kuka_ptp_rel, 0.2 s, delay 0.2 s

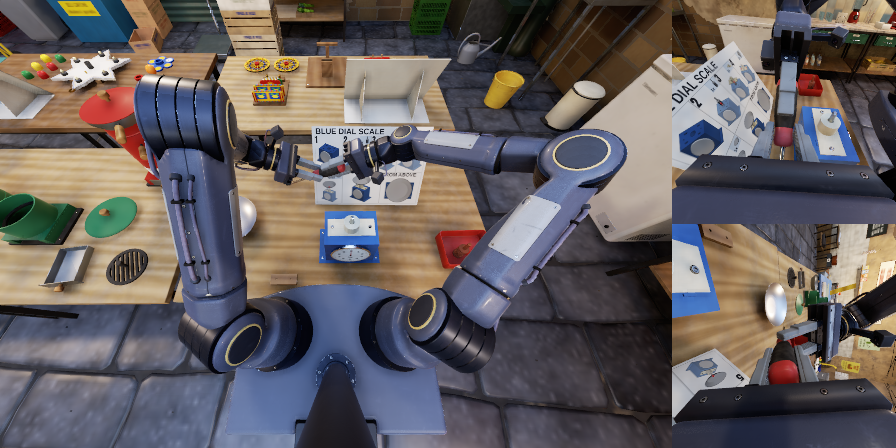R joints 27 50 47 99 15 38 -7, 485 22 281, 0 89 -45, -2 45 89, 29. L joints -27 46 -46 99 75 83 40, 485 53 271, 1 -89 -45, -100 -1 -1, 28. Torso joints 573. Base. Head 0 62. Camera 38 0 788, 47 0 -88, 0 -100 0

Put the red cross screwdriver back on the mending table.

R: PTP_REL {A1 0.04, A2 0.02, A3 0.01, A4 0.10, A5 0.00, A6 -0.08, A7 -0.05}
R: GRIP(54.0)
L: GRIP(0.8)
